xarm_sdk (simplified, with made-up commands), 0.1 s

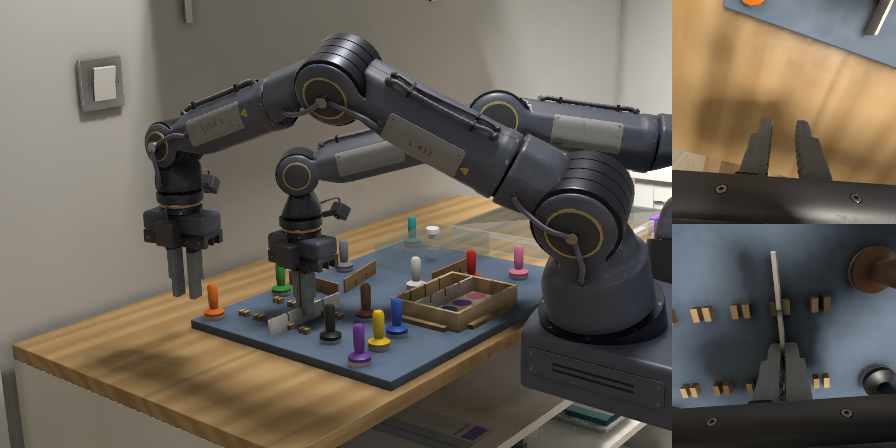R 556 203 40, 0 0 -100, -100 -4 0, 2. L 615 392 110, 0 0 -100, -97 -26 0, 20. Base. Camera -535 1257 575, 67 -70 -25, -73 -69 -4
right.set_servo_cartesian([556.5, 203.5, 40.4, 179.7, 0.1, -87.8])
right.set_gripper_position(18)
left.set_servo_cartesian([614.6, 391.8, 110.0, -180.0, 0.1, -75.1])
left.set_gripper_position(154)
base.move(0.0, 0.0, 0.0)

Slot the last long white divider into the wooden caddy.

right.set_servo_cartesian([552.7, 199.6, 74.2, 179.8, 0.1, -87.8])
right.set_gripper_position(0)
left.set_servo_cartesian([614.5, 387.3, 110.3, -180.0, 0.1, -75.1])
